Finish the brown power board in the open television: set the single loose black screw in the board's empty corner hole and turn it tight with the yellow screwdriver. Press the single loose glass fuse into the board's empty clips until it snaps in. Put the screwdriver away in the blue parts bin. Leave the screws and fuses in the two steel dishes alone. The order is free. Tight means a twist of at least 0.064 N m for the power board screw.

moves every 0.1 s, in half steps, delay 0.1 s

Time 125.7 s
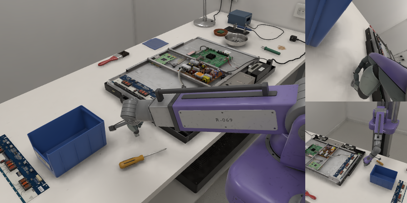C537 R478698460529596504469505595000t518540604i519554603m507533577r492530570l483531563e497639422

R497496497510484471500
R500496498510484469500
R500498498510486469500
R500500498510486471500
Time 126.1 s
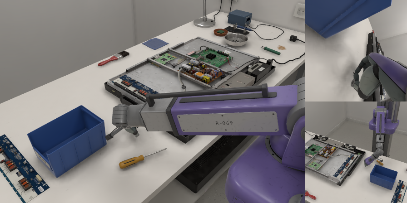C537 R478697460548586516460506591000t518540604i519554603m507533577r492530570l483531563e490642419

R497500497510486471500
R497500497512490471500
R498500498514494468500
R498500498514496470500
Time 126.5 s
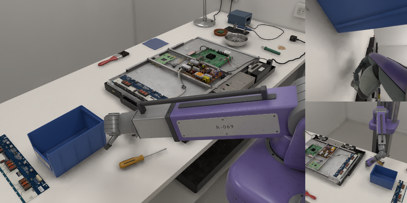C537 R478696459565570528453508588000t518540604i519554603m507533577r492530570l483531563e483647415

R500502498513498475500
R500502498511498477500
R500502500508498482500
R500500500506498489500
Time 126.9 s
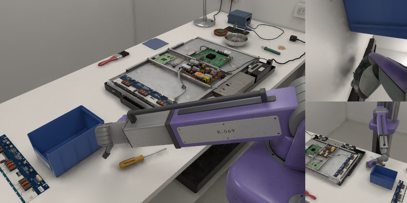C537 R478696459575557535453508588000t518540604i519554603m507533577r492530570l483531563e477653412

R502500500503500495500
hold
hold
Rt500503498m500500501r500500499
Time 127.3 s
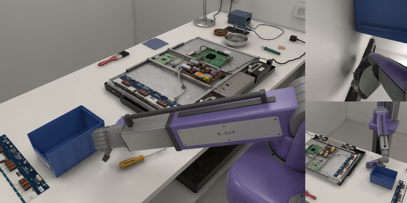C537 R478697459577553536453508588000t518540604i519554603m507533577r492530570l483531563e477654412

hold
hold
hold
hold
